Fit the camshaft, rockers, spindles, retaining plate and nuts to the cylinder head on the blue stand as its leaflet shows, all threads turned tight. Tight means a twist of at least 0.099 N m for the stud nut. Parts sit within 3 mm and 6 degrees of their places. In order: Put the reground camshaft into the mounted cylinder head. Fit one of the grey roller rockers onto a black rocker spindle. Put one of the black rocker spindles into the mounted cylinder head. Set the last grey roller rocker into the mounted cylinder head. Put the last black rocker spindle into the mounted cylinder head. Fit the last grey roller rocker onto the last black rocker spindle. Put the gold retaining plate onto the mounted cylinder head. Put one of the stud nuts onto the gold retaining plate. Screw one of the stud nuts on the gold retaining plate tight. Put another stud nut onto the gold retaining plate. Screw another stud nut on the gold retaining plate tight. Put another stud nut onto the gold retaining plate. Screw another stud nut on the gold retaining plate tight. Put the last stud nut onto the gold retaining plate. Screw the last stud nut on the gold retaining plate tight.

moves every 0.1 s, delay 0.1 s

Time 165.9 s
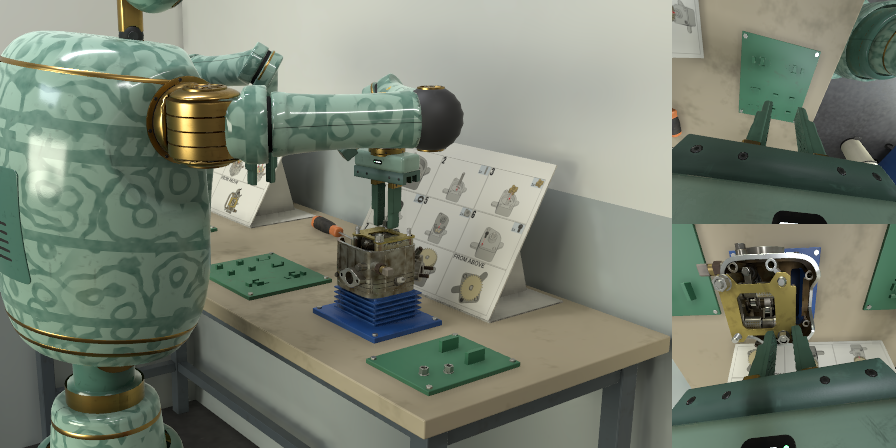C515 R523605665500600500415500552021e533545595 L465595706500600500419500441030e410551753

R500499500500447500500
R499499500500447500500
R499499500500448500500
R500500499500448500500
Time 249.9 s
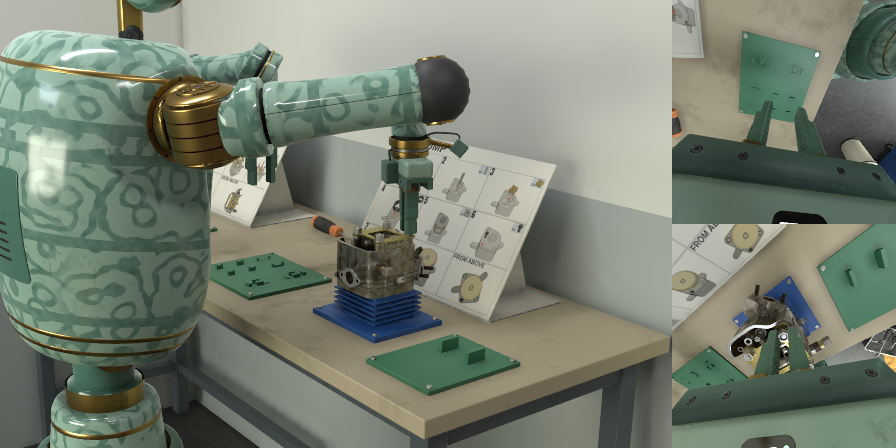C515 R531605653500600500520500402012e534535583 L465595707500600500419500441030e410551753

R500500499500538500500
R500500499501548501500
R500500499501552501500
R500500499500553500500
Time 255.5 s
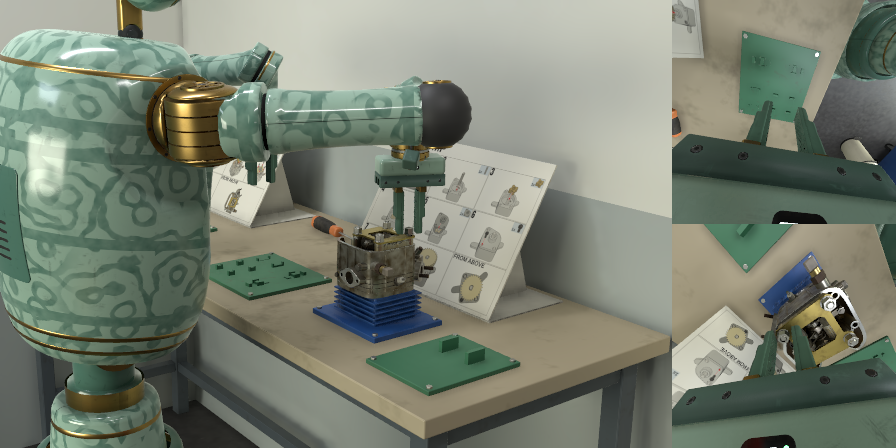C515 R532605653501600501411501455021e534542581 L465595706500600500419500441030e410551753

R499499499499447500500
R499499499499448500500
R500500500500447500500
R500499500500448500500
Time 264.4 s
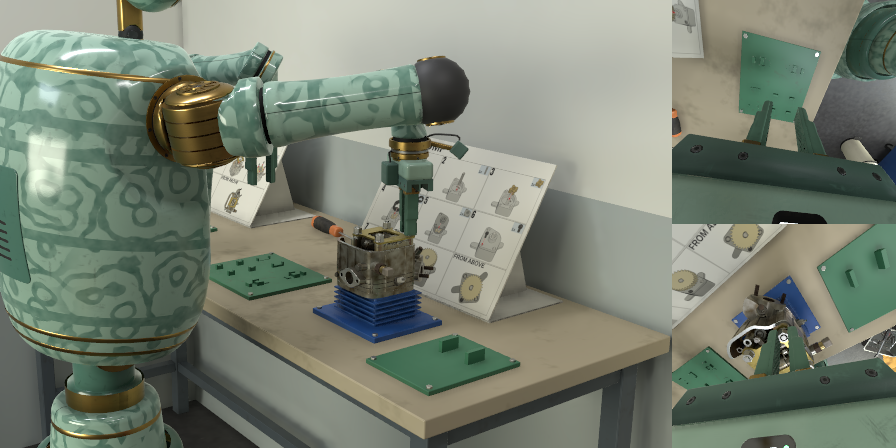C515 R532605653500600500520500402012e534536583 L465595707500600500419500441030e410551753

R500499499500538500500
R500499499500548500500
R500499499501552501500
R500499499501554501500
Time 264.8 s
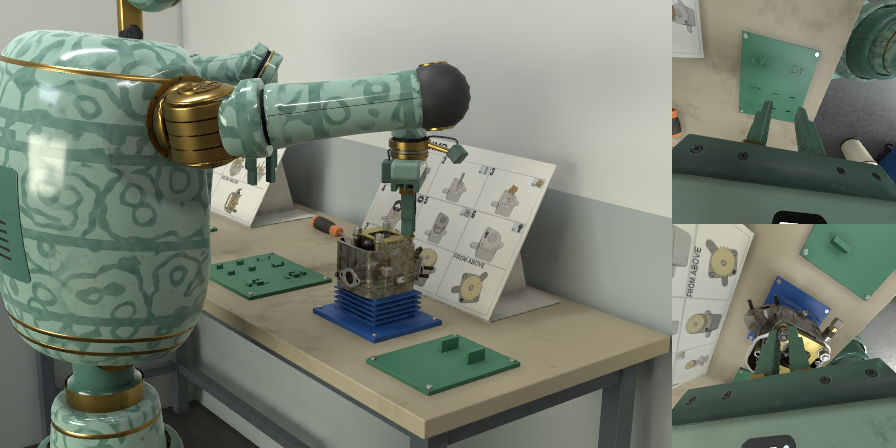C515 R532605653500600500460500408012e534539582 L465595707500600500419500441030e410551753

R500499499500553500500
R500499498500553500500
R499499498501553500500
R499499498501553500500
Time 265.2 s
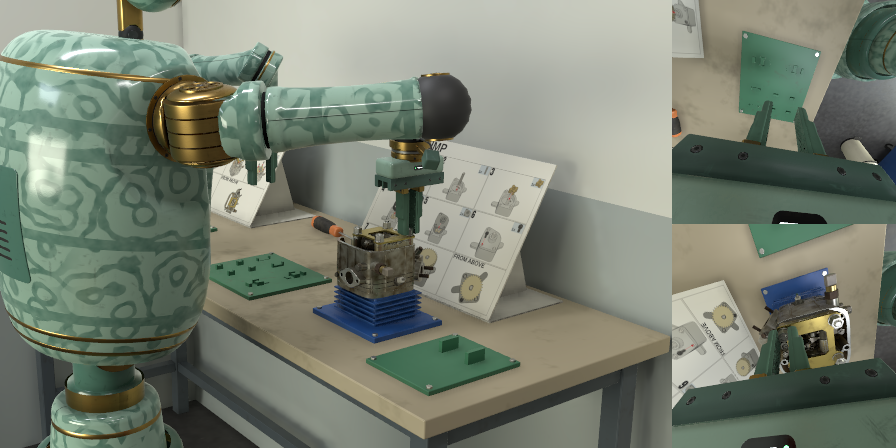C515 R532605653500600500406500465012e534542582 L465595707500600500419500441030e410551753

R499499498500553501500
R499499498500554501500
R499499498500553501500
R498499498500553501500
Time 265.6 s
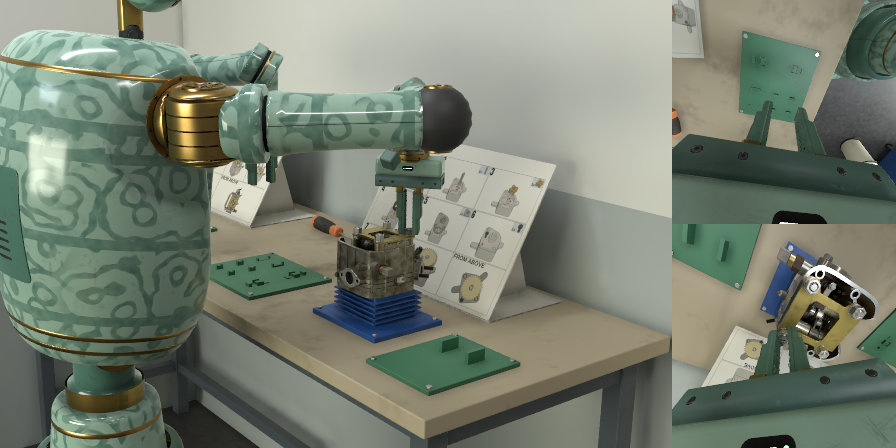C515 R532605653500600501410500543012e535546581 L465595707500600500419500441030e410551753

R498499498500554501500
R498500498500553501500
R498500498500553501500
R498500499500553501500
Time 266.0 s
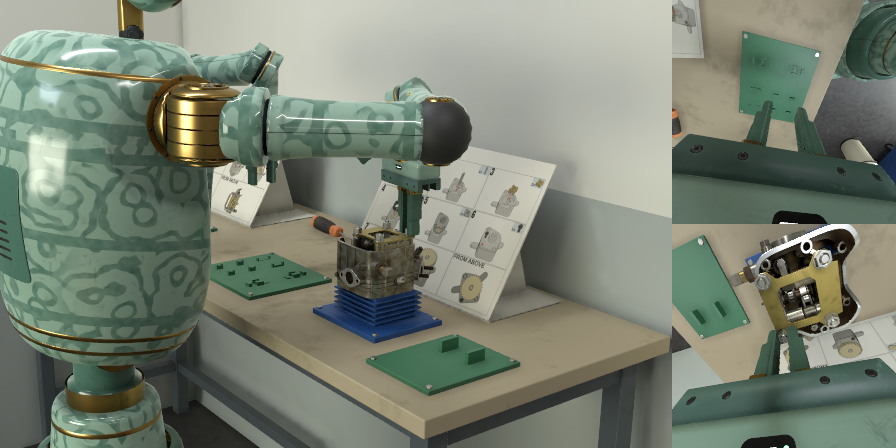C515 R532605653501600500479500598012e534550581 L465595707500600500419500441030e410551753

R498500499500553501500
R498500499501553501500
R498500499501553501500
R498500499501553501500
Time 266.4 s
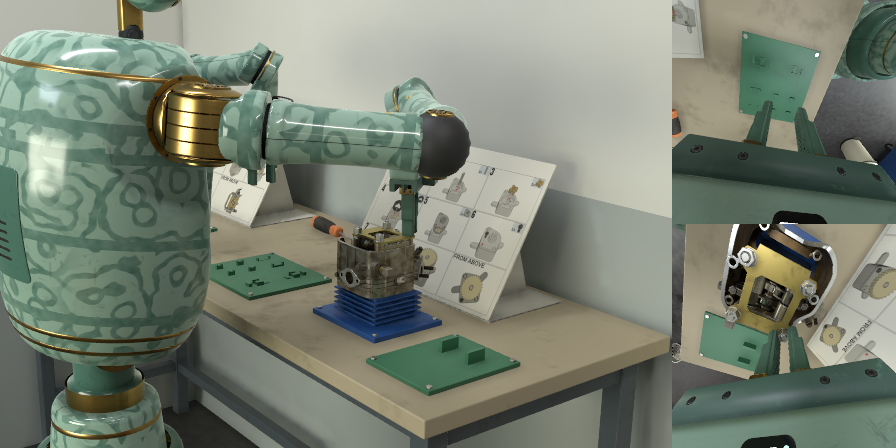C515 R532605653501600500556499583012e534555581 L465595706500600500419500441030e410551753

R498500499500554501500
R498500500500554501500
R498500500501553501500
R498500500501550501500
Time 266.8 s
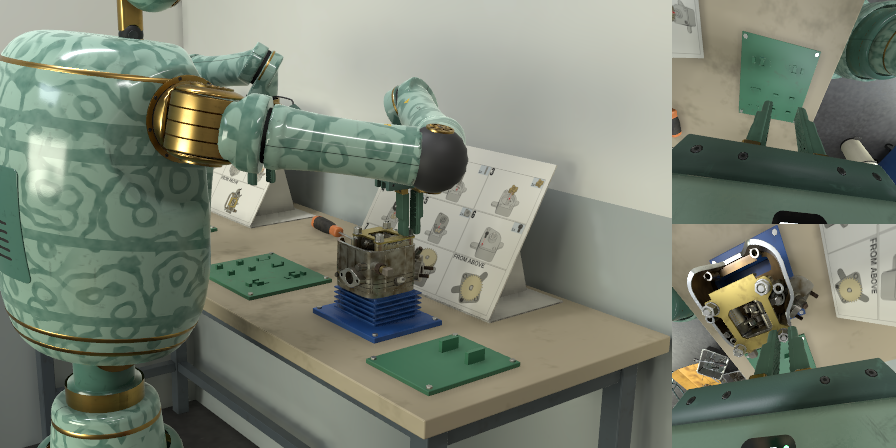C515 R532606653501600500596499527012e533560582 L465595706500600500419500441030e410551753

R498500500501541501500
R499500500501529501500
R499500500500515501500
hold
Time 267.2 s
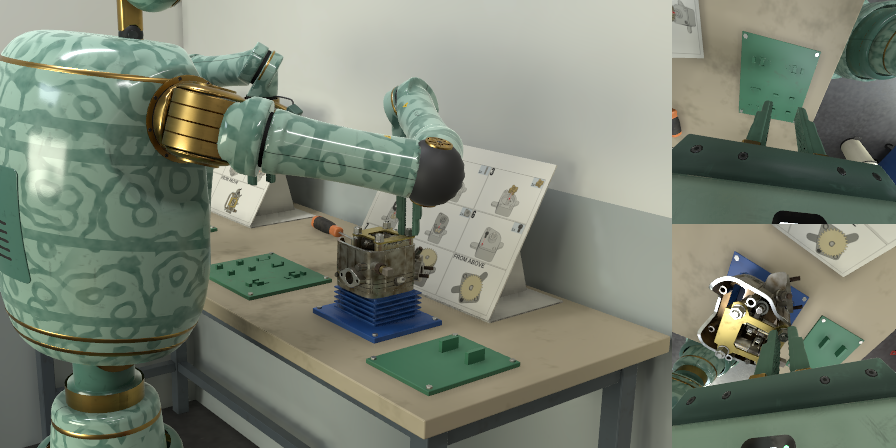C515 R532606653500600500596500473012e533564582 L465595706500600500419500441030e410551753

hold
R499500500500500500510
R499500500500500500509
hold
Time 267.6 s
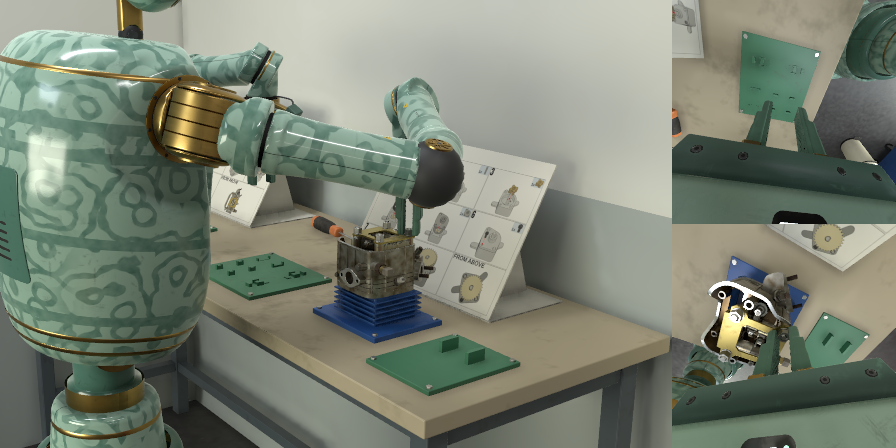C515 R532606653500600500596500472021e533564582 L465595706500600500419500441030e410551753

hold
R500499499500498500500
R500499500500489500500
R499499500500477500500
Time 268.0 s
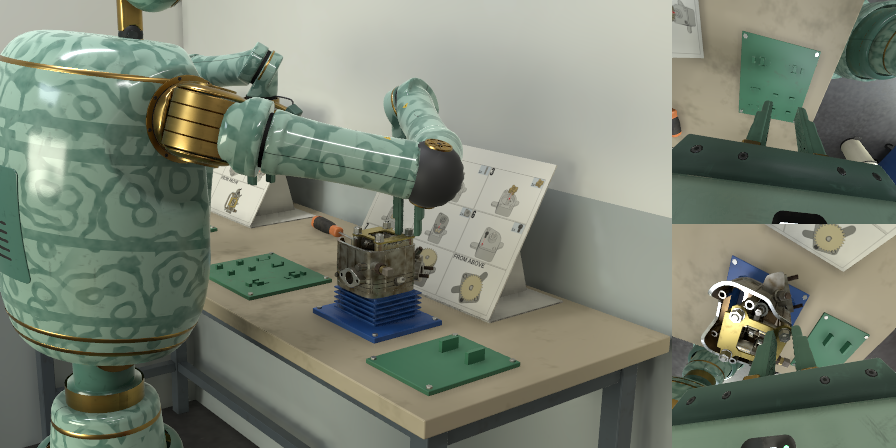C515 R532606653500600500597500476021e533563582 L465595706500600500419500441030e410551753

R499499499500464499500
R500499499500454499500
R500500500500451500500
R500499500500451500500
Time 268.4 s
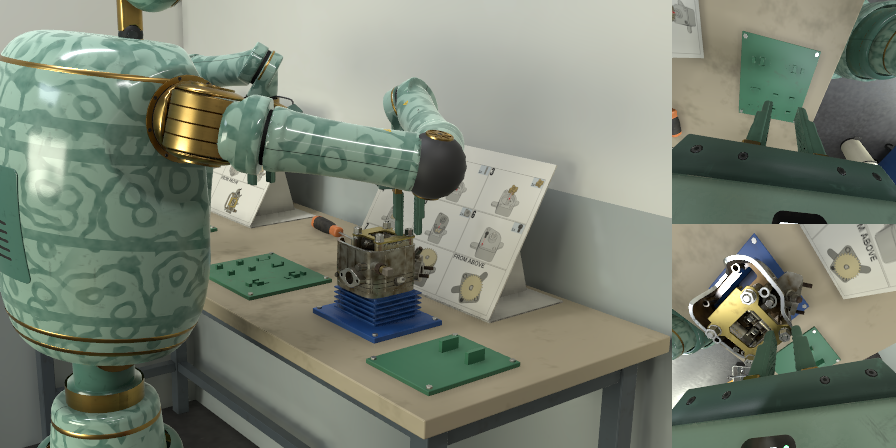C515 R532606653500600500594500533021e534559582 L465595706500600500419500441030e410551753

R499499500500450499500
R499499500500450499500
R500499499500451500500
R500499499499450500500
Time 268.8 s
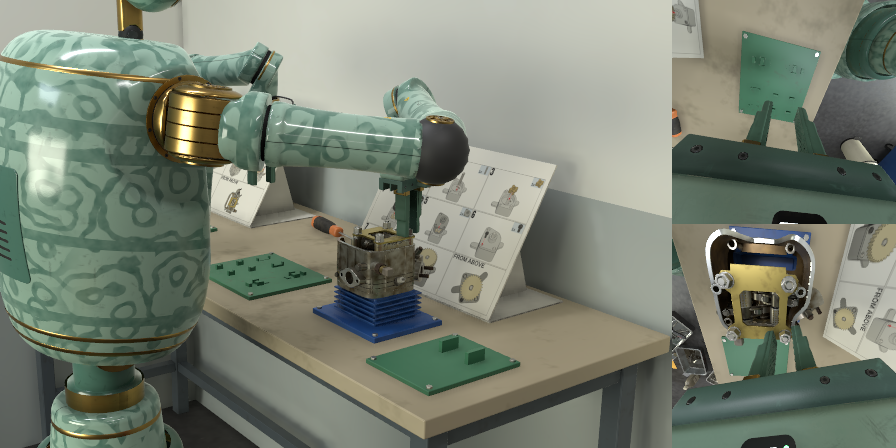C515 R532605653500600501545499589021e534553581 L465595706500600500419500441030e410551753

R500500500499451499500
R500500500500451499500
R499499499500450500500
R499499499500450500500
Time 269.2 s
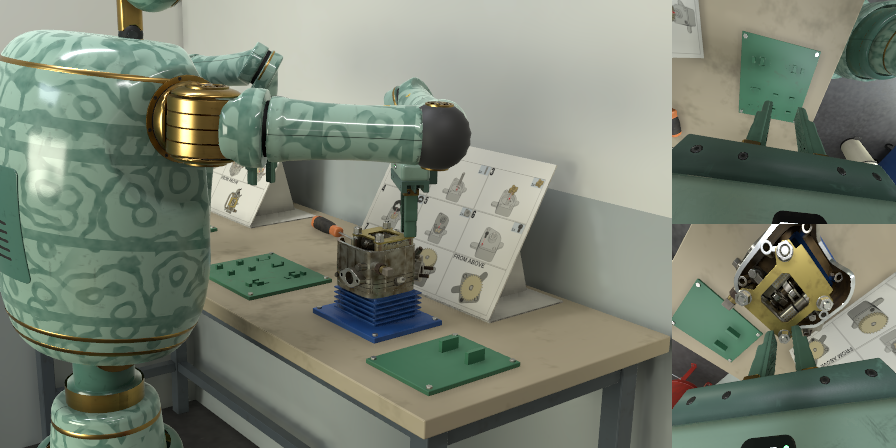C515 R532606653500600500472500596021e535549581 L465595707500600500419500441030e410551753

R500499500500450499500
R500499500500451499500
R499499500500450500500e500495500
R499500500500450500500
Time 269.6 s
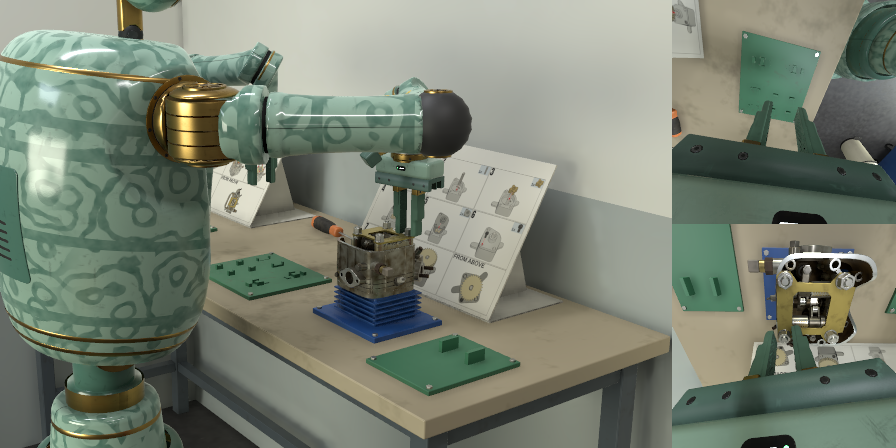C515 R532606653500600500413500550021e535545581 L465595706500600500419500441030e410551753

R500500500500451500500
R500499500499451499500
R500499500500451499500
R500499499500453500500
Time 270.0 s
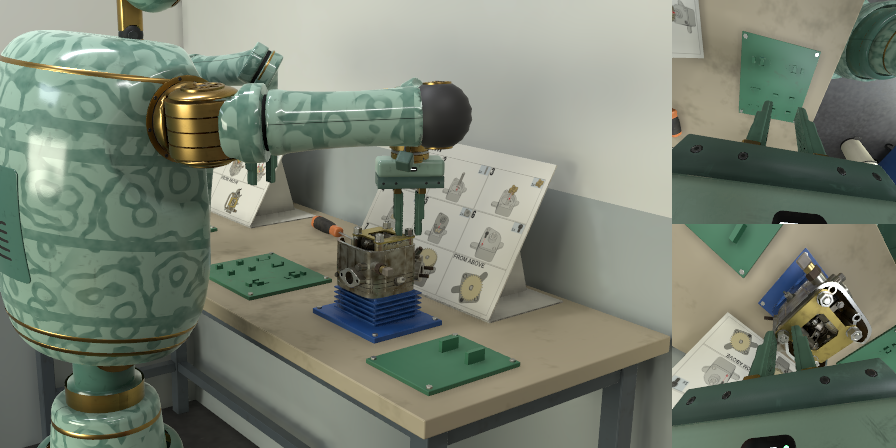C515 R532605653501600500403501476021e534542582 L465595706500600500419500441030e410551753

R500500499499462500500
R500500500500474500500
R499499500500486500500
hold
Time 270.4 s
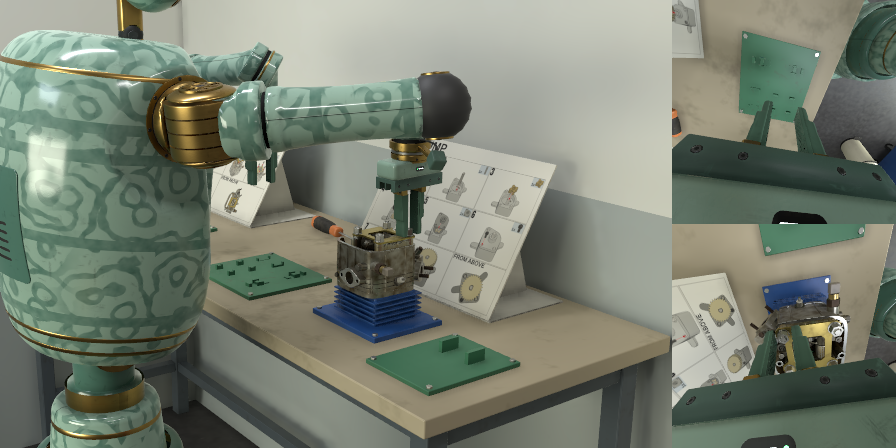C515 R532606653500600501427500432021e534540582 L465595706500600500419500441030e410551753

hold
R500500500500501500479
hold
R500499500500500500500
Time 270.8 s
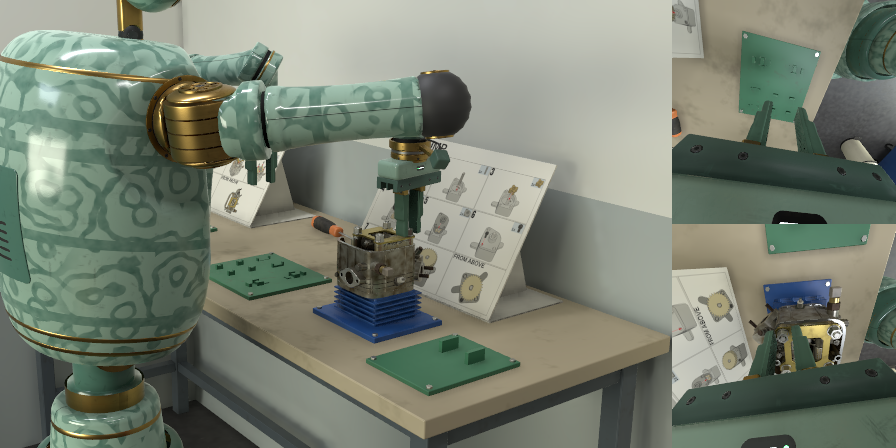C515 R532606653500600500428500431013e534540582 L465595706500600500419500441030e410551753

hold
R499499499500502500500
R499499499500512500500
R499499499500524500500
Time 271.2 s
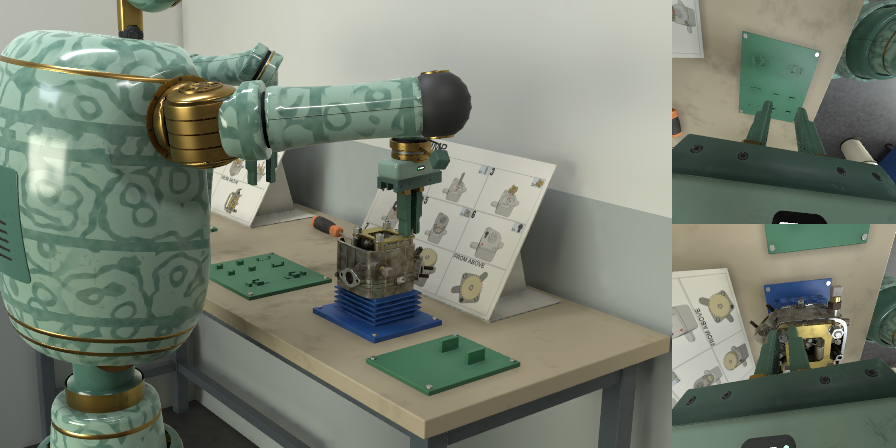C515 R532606653500600500423500437012e534540582 L465595707500600500419500441030e410551753

R499499499501538500500
R499499499501548500500
R499499499501551501500
R499499499501552501500
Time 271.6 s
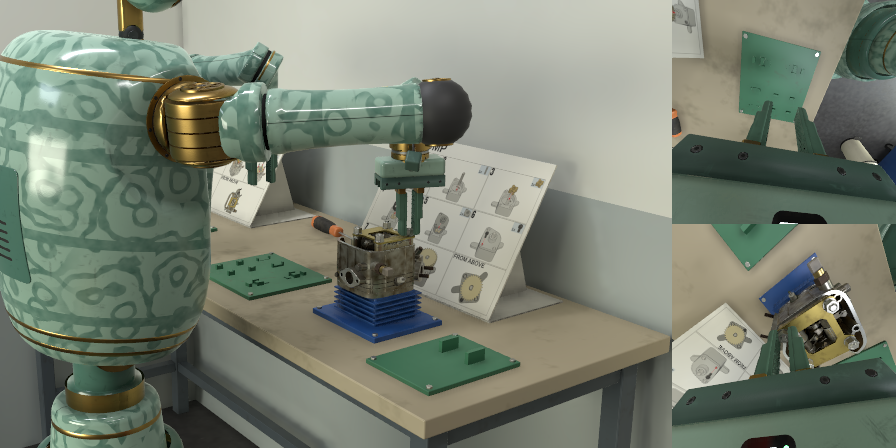C515 R532606653500600501400500498012e534543581 L465595707500600500419500441030e410551753

R499499499500553501500
R499499499500552501500
R499499499500552500500
R499499499500552500500
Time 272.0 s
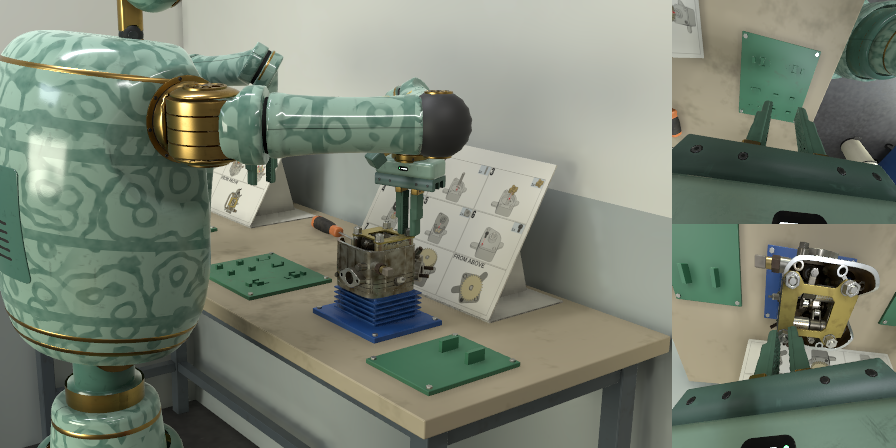C515 R532606653500600500430500571012e535547581 L465595707500600500419500441030e410551753

R499499499501552500500
R499500499501552501500
R499500499500551501500
R499500499500552501500
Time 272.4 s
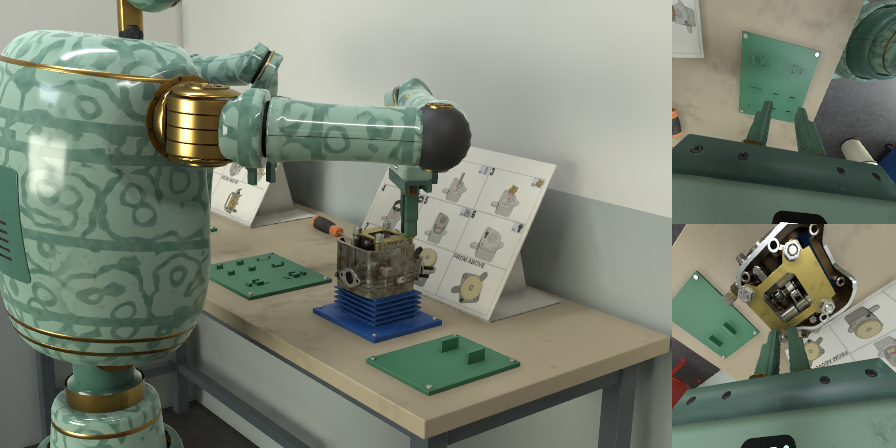C515 R532606653500600500502500600012e534552581 L465595707500600500419500441030e410551753

R499500499500552501500
R499500499500552501500
R499500499501552501500
R499500499501549501500
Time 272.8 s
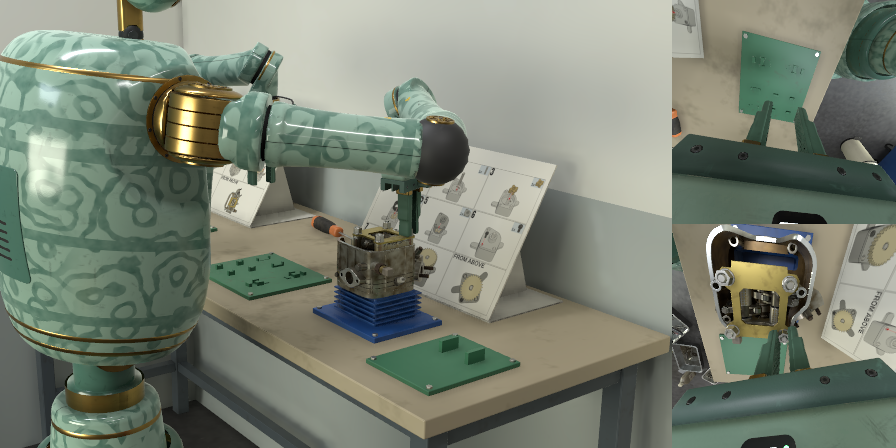C515 R532606653500600501573499568012e534557581 L465595707500600500419500441030e410551753

R499500499500540501500
R499500499500529500500
R499500499500522500500
R499500499500516501500
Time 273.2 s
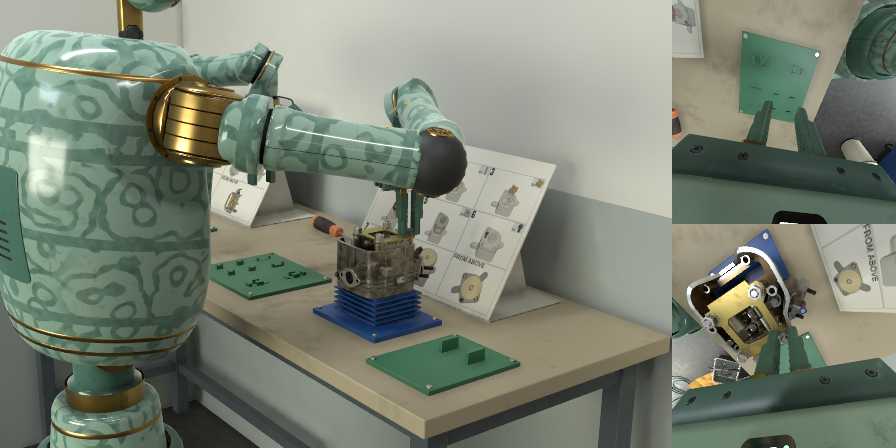C515 R532606653501600500597499526012e533560582 L465595707500600500419500441030e410551753

R499500499500509501500
hold
hold
R499499499500500500510
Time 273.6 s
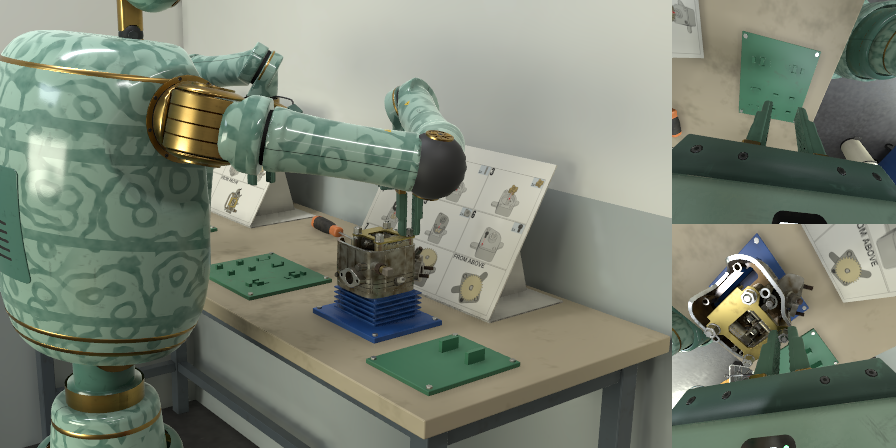C515 R532606653500600501598500518012e533561582 L465595707500600500419500441030e410551753

hold
hold
hold
R499497500
R499487500
